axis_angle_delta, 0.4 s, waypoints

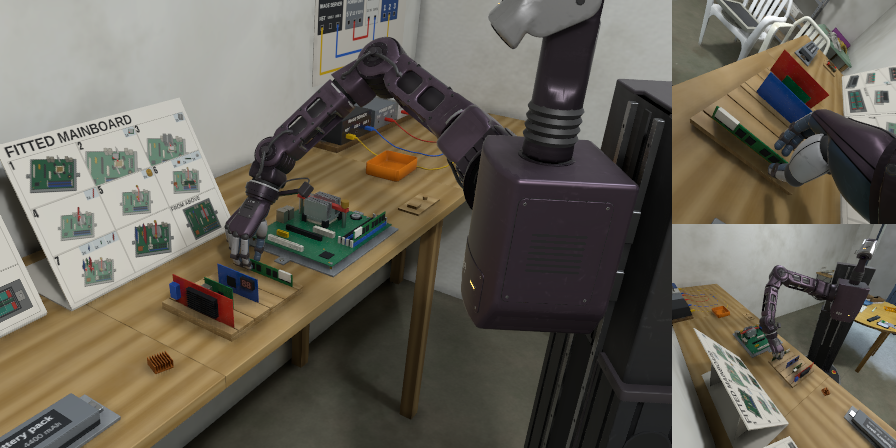R 461 -317 37, -4 -4 -100, 54 84 -6, 17, tips 13 24 105, 20 55 105, 5 54 105, -8 34 55, -18 33 50. Base. Camera 317 779 651, -1 -90 -43, -100 -1 5

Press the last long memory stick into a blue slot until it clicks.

position: 0.0 0.0 0.0; gripper: 0.5; thumb: 0.0 0.7 0.0; index: 0.0 -0.7 0.0; middle: 0.0 -0.6 0.0; ring: 0.0 0.0 0.0; little: 0.0 0.0 0.0
